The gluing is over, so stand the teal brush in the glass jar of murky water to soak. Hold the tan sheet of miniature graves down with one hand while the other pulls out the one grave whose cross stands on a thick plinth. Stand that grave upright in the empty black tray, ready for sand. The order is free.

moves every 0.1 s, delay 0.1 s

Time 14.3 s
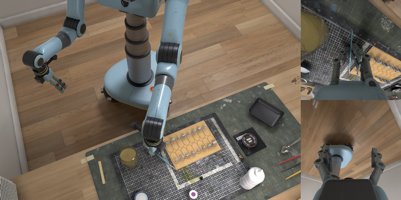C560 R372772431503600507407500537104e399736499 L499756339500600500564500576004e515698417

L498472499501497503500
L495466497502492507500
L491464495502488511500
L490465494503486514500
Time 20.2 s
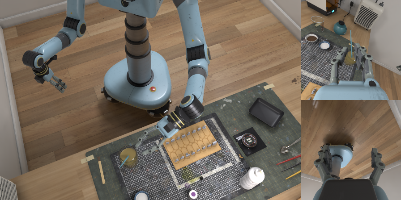C560 R372772431503600506407500538104e399736499 L493717330424541450438474574020e554716433

L556486511503508484500
L556485511502508484500
L556485511502508484500
L557485511503508484500
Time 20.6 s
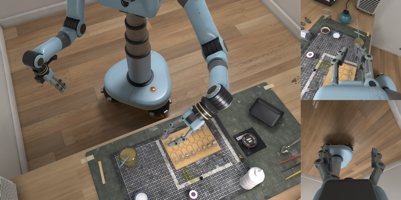C560 R372772431503600506407500538104e399736499 L517711335430559459441486580020e568705432

L556485511503508484500
L556485511502508483500
L557485512502508483500
L557486512502508484500
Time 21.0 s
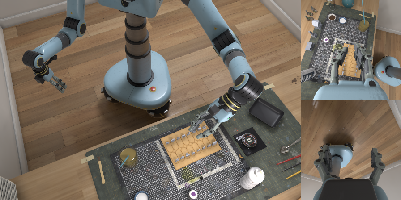C560 R373772431503600506407500538104e399736499 L541705340443576469449497586020e575693430

L555486511503507485500
L550487510503506485500
L538490508502505488500
L524493506501504492500
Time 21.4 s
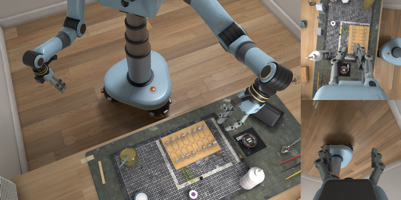C560 R373772431503600506407500538104e399736499 L564700344458588477457504590020e577685427

L512497503
L504499501
hold
hold
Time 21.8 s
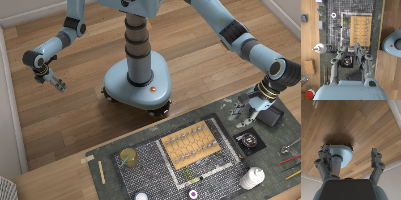C560 R373772431503600506407500538104e399736499 L569698345462590478460505592020e577683427

hold
R500503500e500503500 L500503500e499503499
R500509501e500510500 L500509500e500509499
R500517501e500517500 L500516500e501516499
R500524501501500500500e500522500 L500521500e502521500
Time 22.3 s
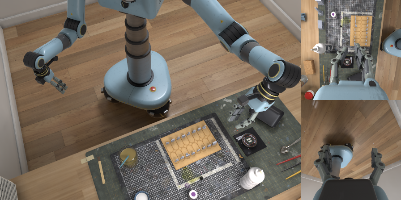C560 R373777431503600507407500538104e399740499 L569703345462590478460505592020e577687427

R501531502502500499500e501524501 L500525500500500500500e503524501
R502534504502500499500e501525502 L500526500e503524501
R501533504502500499500e501524502 L500524501e503523501
R501528504e500524501 L500519501e503521500
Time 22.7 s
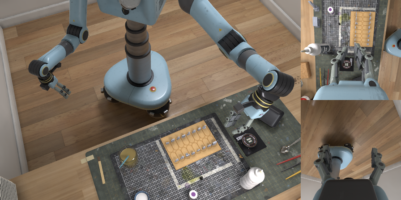C560 R373791433504599510407500538104e399751500 L568714345462590479460505592020e578698427

R501528504501500499500e501524501 L500520500500500500500e503521499
R502527504502500499500e501524501 L500519500e502521499
R502530504502500499500e501524500 L500521500e503521500
R502530504502500500500e501524501 L500520501e504521501
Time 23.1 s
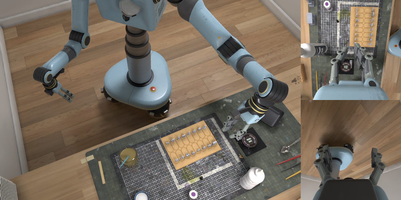C560 R374804434506599512407501538104e399762500 L568723345462590479460505592020e580707427

R501529505502500500500e501524501 L500520501e504521500
R502529505502500499500e500524501 L500520501e504520500
R502529505502500499500e500523501 L500520500e504520500
R502527505502500499500e500523501 L500518500e504519500
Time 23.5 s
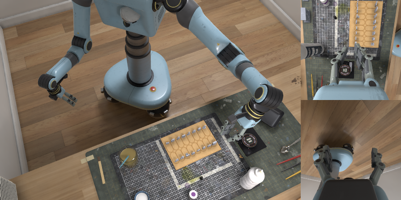C560 R375817436507599516407500538104e399772501 L568732345462590479460505592020e582716428

R502527505502500499500e500523500 L500517501e505518501
R502526505502500499500e500523500 L501516501e505518501
R501521504502500499500e500523500 L500512501e504517500
R501512502e500516499 L500506501e503510500
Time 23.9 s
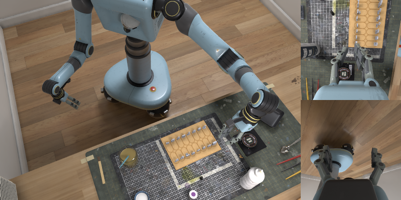C560 R375828438508598519407500538104e399783501 L568739345462590479460505592020e584724428

R500504501 L500501501499500500500
hold
L500500500
hold
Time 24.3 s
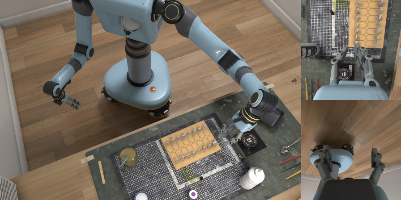C560 R375829438508598519407500538104e399784501 L568739345462590478460506592020e584725428

hold
L500500501
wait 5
L499503505
L497506509
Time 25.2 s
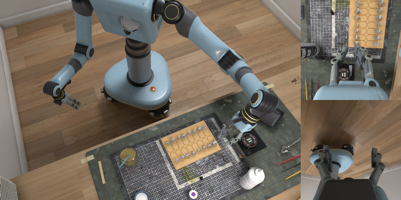C560 R375829438508598519407500538104e399784501 L568740345462590478460506592020e585725429

L495510511
L493513510
L494512505
L496508501
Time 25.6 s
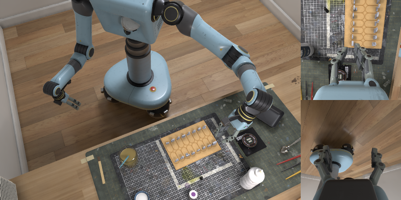C560 R375829438508598519407501538104e399784501 L566745349462590478460506592020e591723436

hold
hold
hold
L499504499
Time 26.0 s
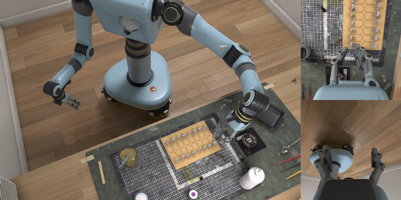C560 R375829438508598519407500538104e399784501 L565746349462590478460505592020e591724436

L497508499
L495510499
L495509498
L496509498
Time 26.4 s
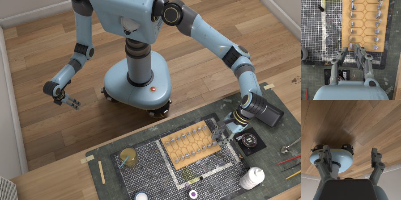C560 R375829438508598519407500538104e399784501 L563750349462590478460505592020e590726436

L496508498
L497506499
L498504499
L499502500
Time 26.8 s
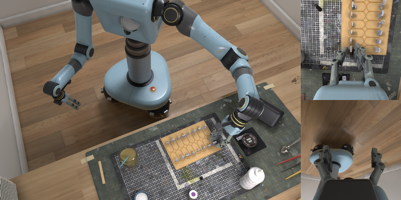C560 R375829438508598519407500538104e399784501 L562753348462590478460505592020e589728435

hold
hold
L500500500500500500480
hold
hold
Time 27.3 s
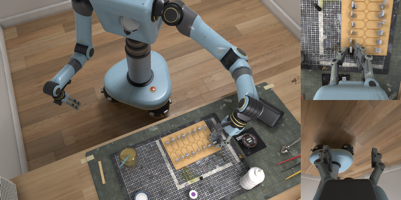C560 R375829438508598519407500538104e399784501 L562753348462590478460505592012e589728435

hold
hold
hold
R500498498500499500460 L500497501
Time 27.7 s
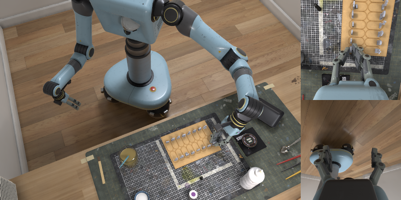C560 R375829438508598519407500538104e399784501 L562754348462590478460505592005e589728435

R501496495499497500460 L500494501
R502493489496495499460 L499488500
R502489483494492498460 L497482501500500501500
R502486478493489498460 L493474501499499503500
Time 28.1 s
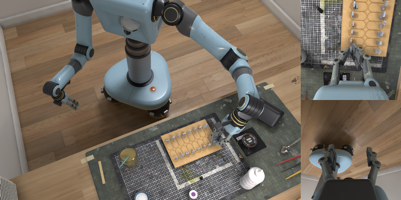C560 R376826434508599515405504530070e400783499 L561749348462590478460505592005e588727434

R503483473492486498460 L488465502498499504500
R503482470490485499460 L480460502497498506500
R503481470490485499460 L472459502496497507500
R504481470490485499500 L464461502495497508500
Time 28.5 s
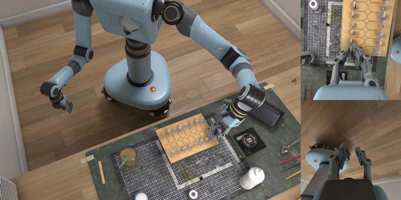C560 R377819421508600503401508508012e400780492 L553733349456586473457506590005e588724432

R504480470490485499500 L458465501494497509500
R504480470490485500500 L455470499495496509500
R504480470490485501500 L452474498496496508500
R504480470490485501500 L449479496496497506500
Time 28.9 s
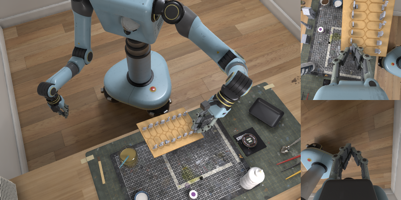C560 R379810408509599491402507483000e401776485 L534719348448578464451507587005e582727426

R504479471490485501500 L448484494496497505500
R505479471490485501500 L447488493497497504500
R505479471490485502500 L447490492498497503500
R505478471490485503500 L446493491499497502500
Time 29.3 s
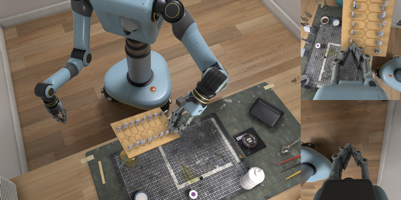C560 R381801395510597479408501460000e401772478 L511714345446573458446508584005e561734414

R505478472490485503500 L446495490499497502500
R505478472489485503500 L447498489499497501500
R505477472489486504500 L448500489
R506477472490486504500 L448502488500498499500
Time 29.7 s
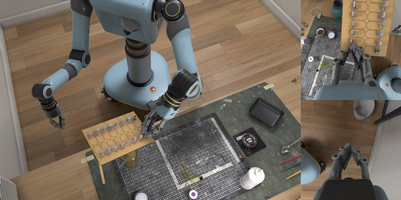C560 R383792382511593466420489442000e401767472 L487713340447573456443508582005e533738406

R506477472490486505500 L448505487501497499500
R506477473489486505500 L449508486502496498500
R506476473489486505500 L451511485502496497500
R506476473490487506500 L452515484503497496500
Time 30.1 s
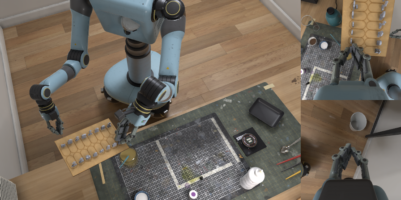C560 R386782370513588455435473429000e401761466 L465716334452576456439507579005e508735406

R506476474490487507500 L454519483504497496500
R507475474489487507500 L458524482504496495500
R507475475489487507500 L461528482505496494500
R507476475489487507500 L466533482506496494500
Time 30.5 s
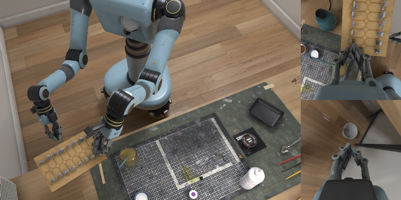C560 R389771358514582445454456423000e401754461 L445727326461583460435506576005e492727408

R507475475489488508500 L472538483506496495500
R507475475490488508500 L479540486505497495500
R508475476490488509500 L486539489503497496500
R508475477489488509500 L491534493502498498500
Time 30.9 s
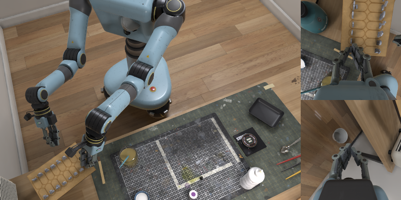C560 R392760347515575435476439424000e401747456 L435743320470589466432506573005e485715408

R508475477489489509500 L497528496
R508474477489489509500 L500520497
R508474477489489510500 L502515498
R507476479490490510500 L502509499501500500500
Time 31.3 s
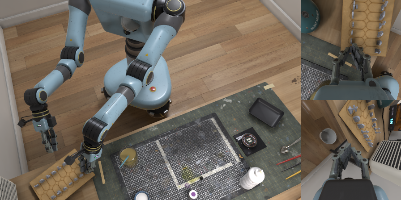C560 R396750336517566427498426433000e401739452 L433753319471590466432505573005e485716408

R507479483491492508500 L502504500
R505484487493494506500 L501501501
R504489491495496505500
R502493495497498503500
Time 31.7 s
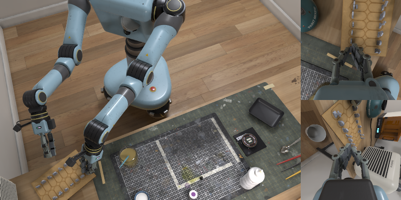C560 R398743330518560422513420441000e402733449 L434754319471590467432505573005e485715408

hold
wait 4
R500499501
hold
hold
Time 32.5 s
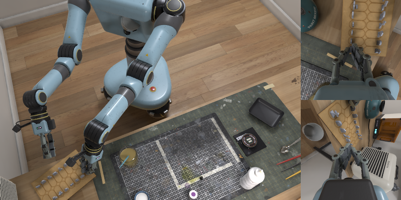C560 R398742330518559421513419442000e402733449 L434754319471590467432505573005e485715408

hold
R501501499 L500500500499500500512
R502503498
R504505497500501500500 L500500500500500500500
R504507496 L500499501
